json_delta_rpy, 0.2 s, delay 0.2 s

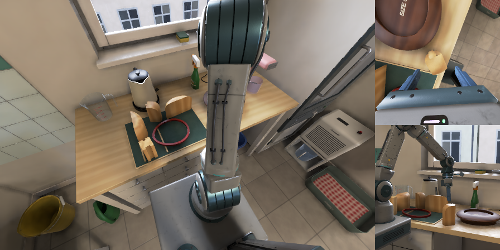R 405 -237 164, -11 -13 -99, -88 -46 15, 88. Base. Head -22 53. Camera -8 122 696, 56 -23 -80, -37 -93 0

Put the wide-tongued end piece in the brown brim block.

{"arm": {"position": {"x": -1.7, "y": -1.8, "z": -8.8}, "rotation": {"roll": 1.7, "pitch": -1.7, "yaw": 4.8}}}
